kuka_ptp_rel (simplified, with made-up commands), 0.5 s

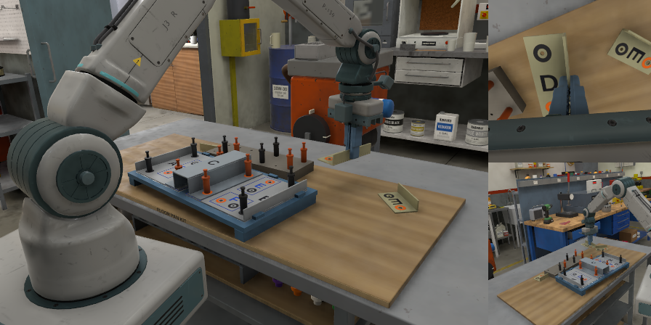R joints 20 40 -10 85 8 56 -3, 582 -253 954, 0 1 -100, -48 -88 -1, 2. Torso joints 529. Camera -271 -437 1254, 83 44 -35, 45 -89 -5

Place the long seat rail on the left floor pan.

PTP_REL {A1 -5.56, A2 -8.76, A3 0.08, A4 7.93, A5 -1.60, A6 0.57, A7 4.26}
GRIP(0.0)
